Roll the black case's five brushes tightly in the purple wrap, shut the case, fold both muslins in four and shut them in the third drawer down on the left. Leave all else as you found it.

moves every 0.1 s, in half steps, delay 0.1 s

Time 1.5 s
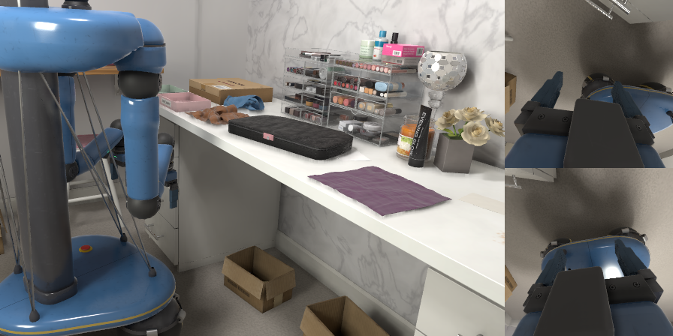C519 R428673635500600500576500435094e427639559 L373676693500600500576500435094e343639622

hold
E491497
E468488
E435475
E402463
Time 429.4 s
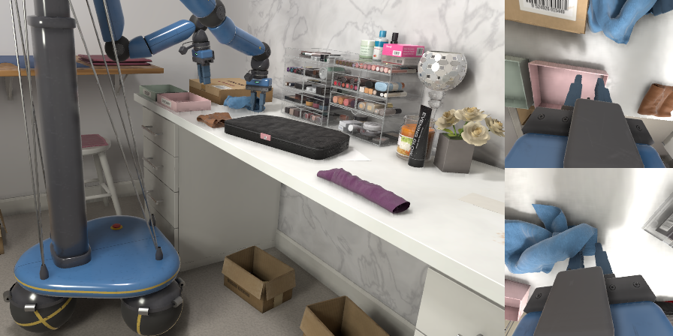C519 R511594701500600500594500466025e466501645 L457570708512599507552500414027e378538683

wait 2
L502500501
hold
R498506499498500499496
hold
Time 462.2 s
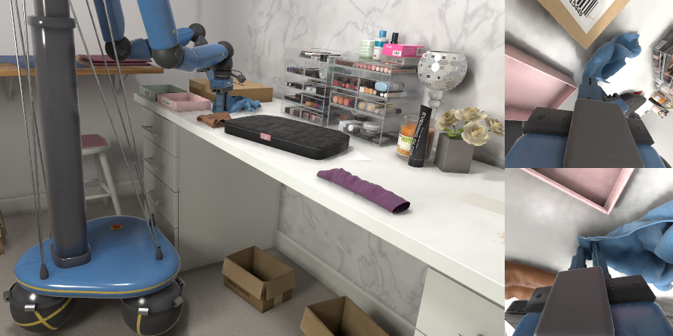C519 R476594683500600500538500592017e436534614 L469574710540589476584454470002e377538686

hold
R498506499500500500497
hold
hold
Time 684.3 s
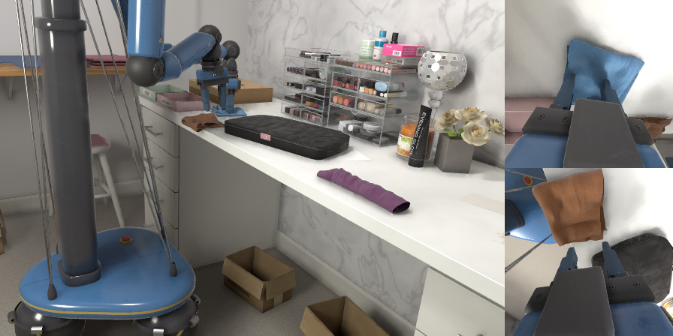C519 R474578622511599507585487552049e432539550 L481593688499600500533501406050e406535661

R524474461505500489500
R526474462505500492500
R525476464505500492500
R514486478
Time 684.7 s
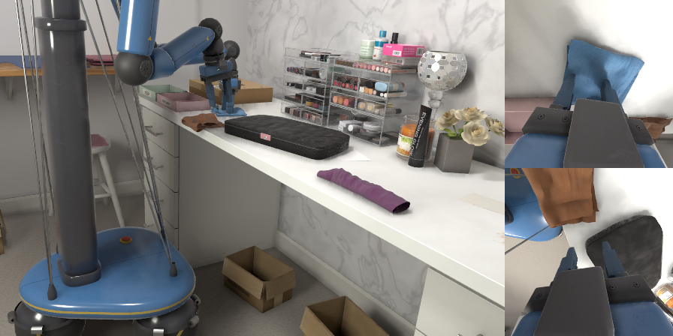C519 R480572613518598512583479551049e426537544 L481593688499600500533501406050e406535661

R504496493
R502500501
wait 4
R501502503
hold
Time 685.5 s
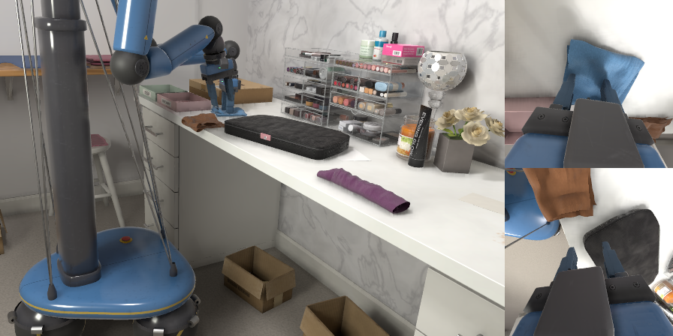C519 R481571611519597512583477551049e424537543 L481593688499600500533501406050e406535661

hold
hold
L502506501498504499500
L503506499498512499500
R502500501 L506506499498518499500
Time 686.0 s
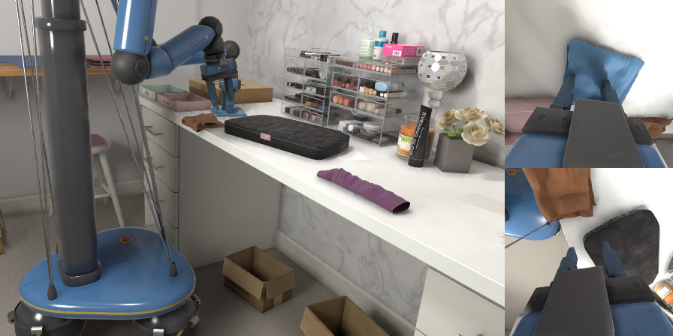C519 R481571612519597512583477551049e424537543 L482593688500600500532500405050e406535661

L507506497498520499500
L507504497498520499500
L506504499497518501500
L506506499499518502500
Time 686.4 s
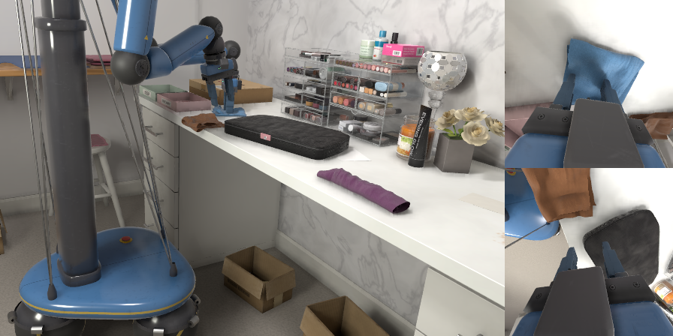C519 R481571612519597512583477551049e424537543 L483593687500600500519500402050e407535661

L504506498500520500500
L504504498498520499500
L504504498497520501500
L505506496497520501500
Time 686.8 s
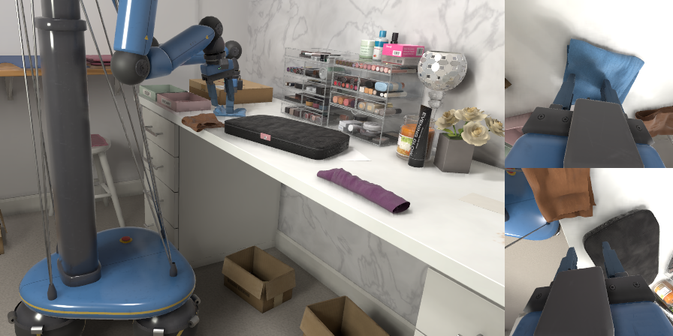C519 R481571612519597512583477551049e424537543 L484593687500600500505500400050e408535662

L505506496498520499500
L505504496498520499500
L507506497498518499500
L506506499499518502500
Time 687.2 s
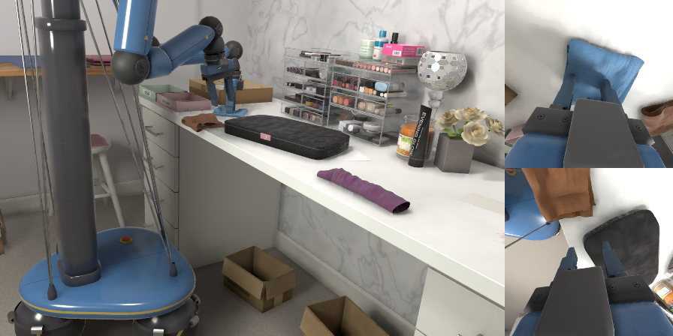C519 R481571612519597512583477551049e424537543 L485593687500600500490500401050e409534662

L504506498499520502500
L502506497498520499500
L500504496498520499500
L498504496497520501500
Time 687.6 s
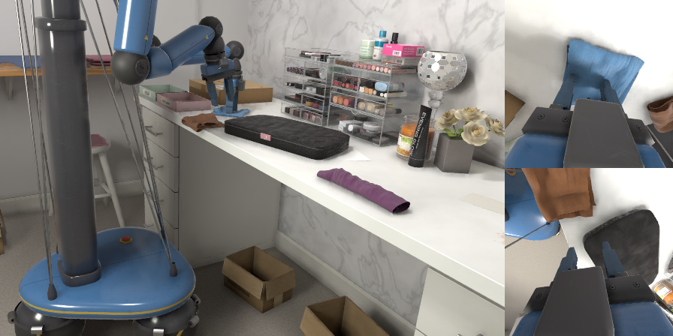C519 R481571612519597512583477551049e424537543 L486593686500600500476500403050e410534662

L495506497499522502500
L495506497499522502500
L496506495497520501500
L495506497497520501500
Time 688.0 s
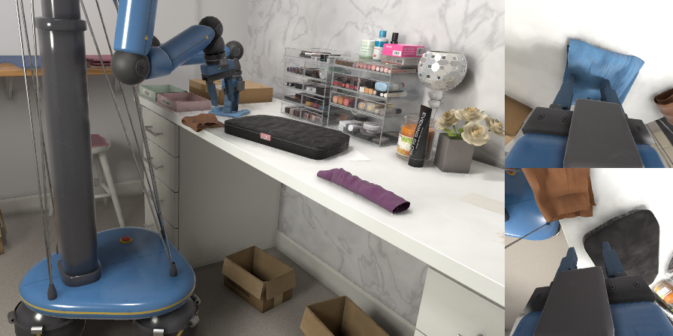C519 R481571612519597512583477551049e424537543 L485593686500600500461500408050e409534662

L495506497499520502500
L495506497499520502500
L495506497499522502500
L493506496497522501500
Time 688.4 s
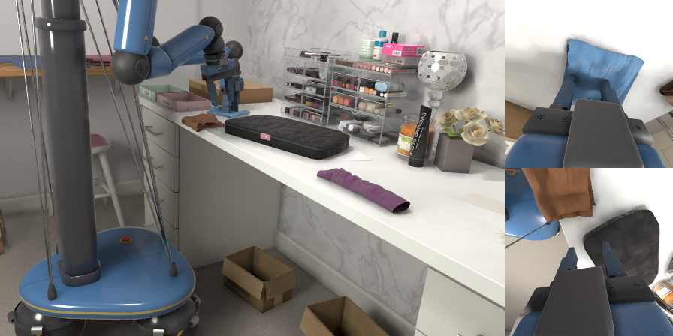C519 R481571612519597512583477551049e424537543 L485593686500600500448500414050e409535661

L493506496497520501500
L495506497499520502500
L495506497499520502500
L493506496499520502500
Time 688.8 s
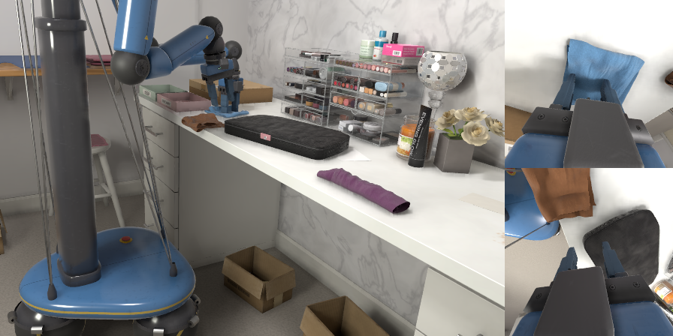C519 R481571612519597512583477551049e424537543 L484593685500600500436500423050e408535661

L493506496499520502500
L490506494499520502500
L484508492499518502500
L479506492499516502500
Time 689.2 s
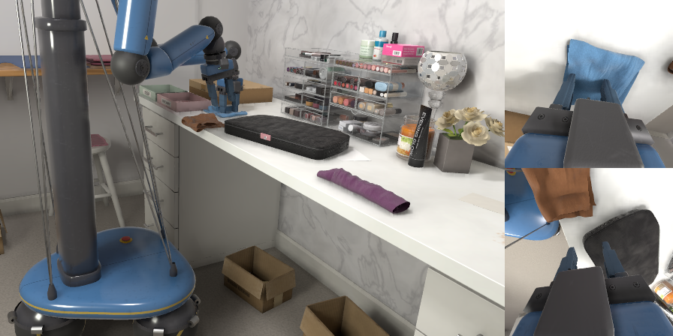C519 R481571612519597512583477551049e424537543 L483593684500600500425500434050e406535660

L475506491498516503500
L475508491499516502500
L476508492499516502500
L476506490498512503500
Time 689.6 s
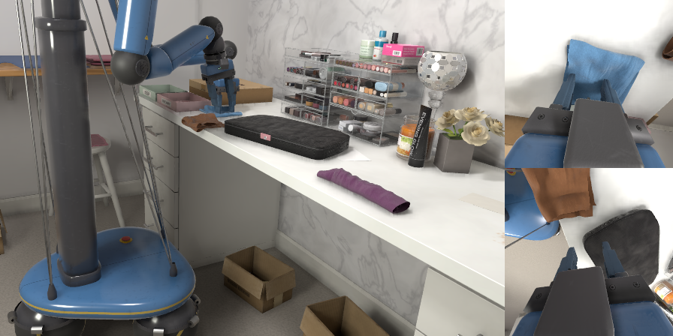C519 R481571612519597512583477551049e424537543 L479593683500600500418501443050e402537659

L477506488
L477508488
L477506488
L475506487
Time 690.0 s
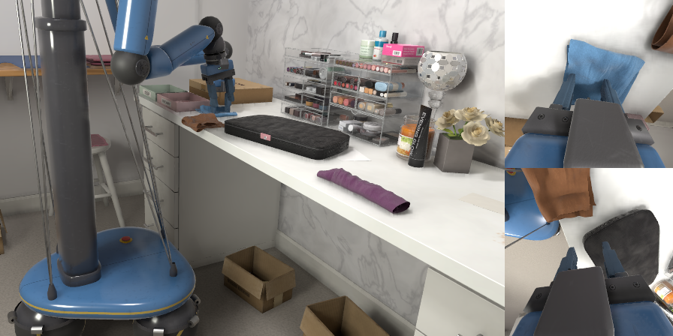C519 R481571612519597512583477551049e424537543 L475593681500600500415500448050e398538658

L476506485
L478508486
L477506488
L477506488499500502500
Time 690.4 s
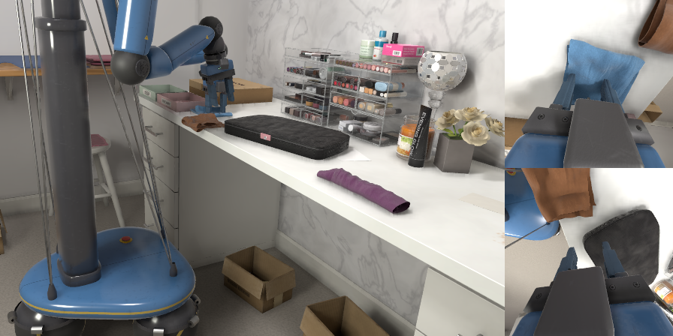C519 R481571612519597512583477551049e424537543 L470593678500600500415500448050e393538656

L477506488
L477506488
L478506486
L476506485
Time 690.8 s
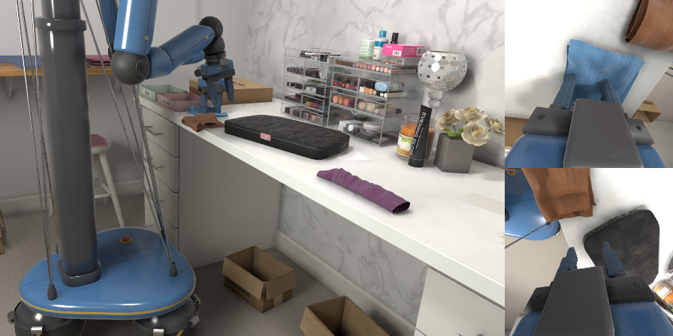C519 R481571612519597512583477551049e424537543 L466593676500600500415500448050e389539655

L477506488
L477506488
L478506486
L476506485
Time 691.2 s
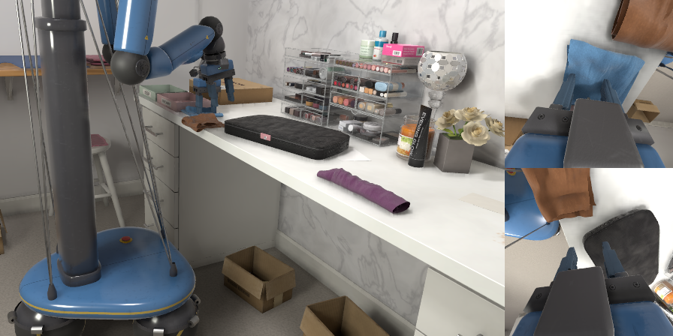C519 R481571612519597512583477551049e424537543 L462593673500600500415500448050e384539653

L477506488
L477506488
L477506488
L477506488
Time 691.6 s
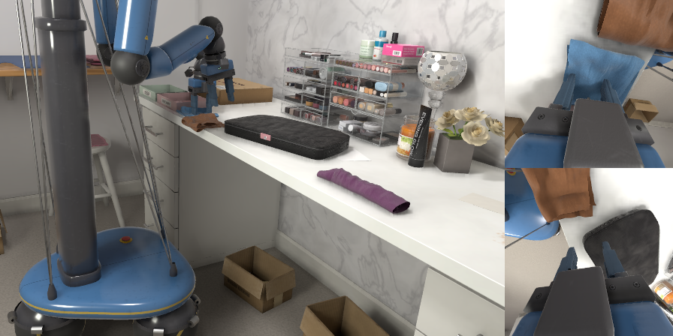C519 R481571612519597512583477551049e424537543 L458593670500600500415500448050e380539652

L475506487
L476506485
L478506486
L477506488
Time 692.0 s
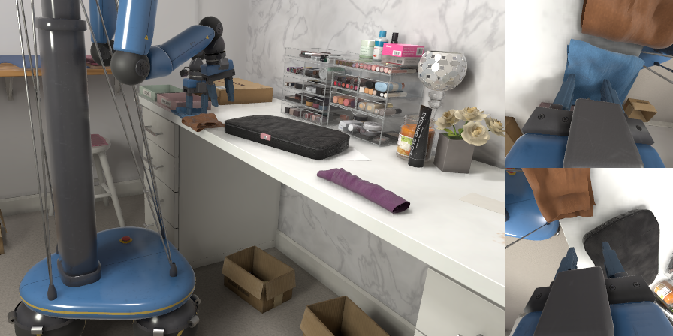C519 R481571612519597512583477551049e424537543 L453593668500600500415500448050e375539651

L477506488
L482506491
L490506494
L495506497
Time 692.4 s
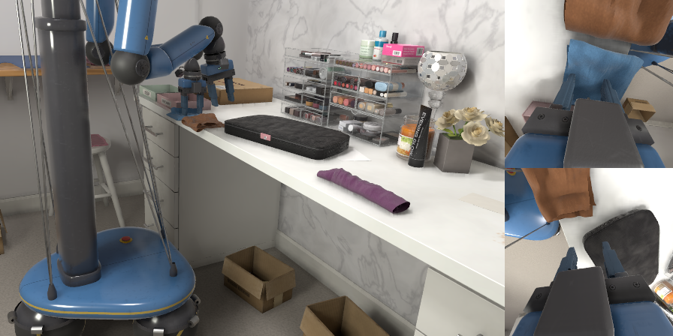C519 R481571612519597512583477551049e424537543 L449593666500600500415500448050e371539651

hold
hold
hold
L497486501500500500500
L496472500
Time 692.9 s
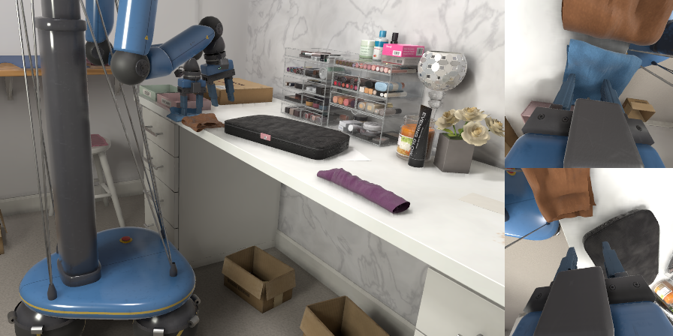C519 R481571612519597512583477551049e424537543 L449593665500600500415500448050e370539651

L496464500501502498500
L495462504502502497500
L488466519503500495500
L479470534505500492500
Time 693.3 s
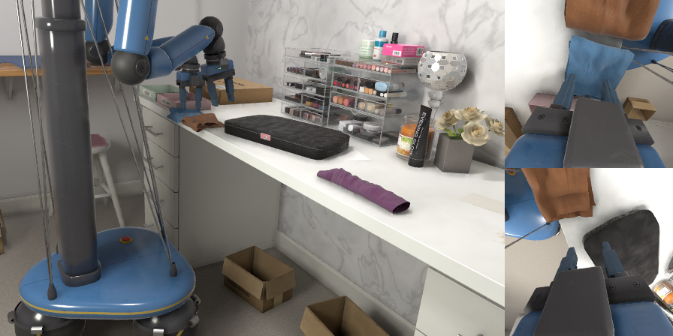C519 R481571612519597512583477551049e424537543 L448586666502600501414502448050e369539650

L474474541506500490500
L473474542505500492500
L474474541505500492500
L476474542508500491500
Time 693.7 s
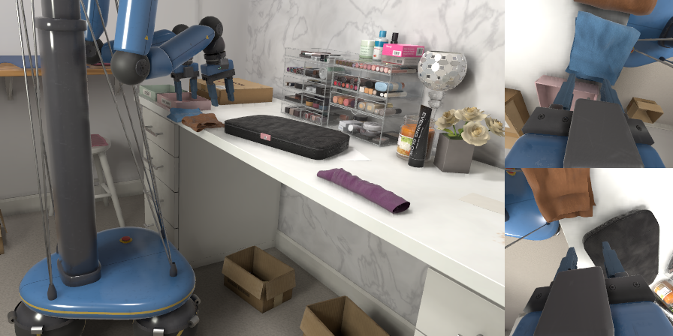C519 R481571612519597512583477551049e424537543 L443580674509600505415510449050e363538647

L474474541508500491500
L474472541505500492500
L474472541505500492500
L477476537507498493500
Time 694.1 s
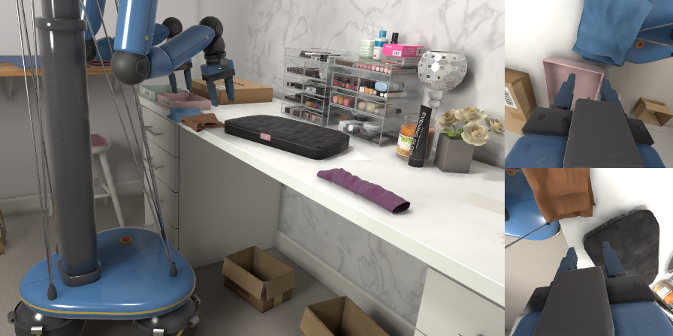C519 R481571612519597512583477551049e424537543 L437574683516598509416518449050e360536641

L486486522
L496496507501500498500
hold
L500500500
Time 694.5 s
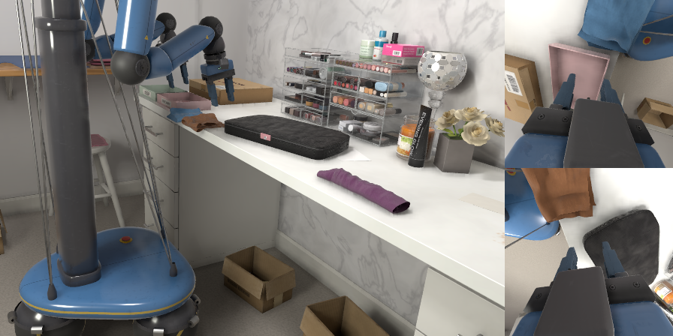C519 R481571612519597512583477551049e424537543 L434571688520597512417523449050e359536638

hold
B497502500
B492505500
B486509500
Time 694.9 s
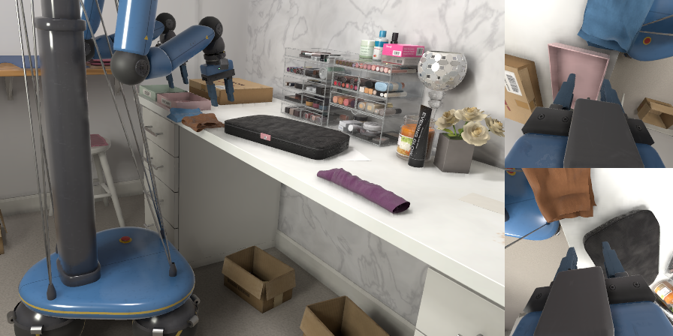C519 R480571612519597512583477551049e424537543 L433571688519597512417523449050e359536638

B481512500
B475515500
B470518500
B467521500
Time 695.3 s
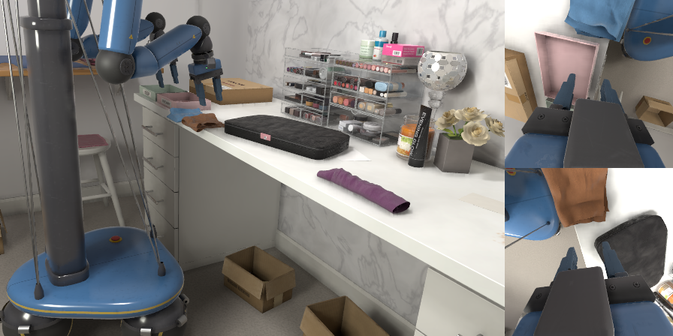C519 R469571612519597512583477551049e414537543 L422571688519597512417523449050e349536638

B463523500
B460525500
B457527500
B455528499
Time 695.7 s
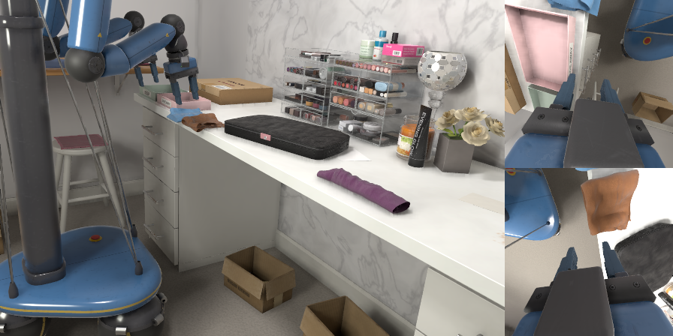C519 R449571612519597512583477551049e395537543 L402571688520597512417523449050e330536638

B453529499
B452530500
B451530500
B452530500
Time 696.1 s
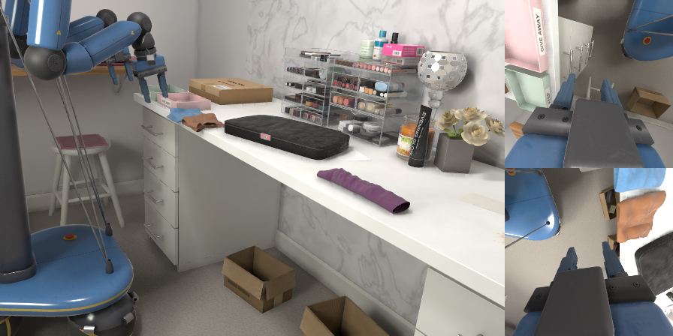C519 R424571611519597512583477551049e371537543 L377571688520597512417523450050e305536638

B453530500
B455528500
B457526500
B460525500
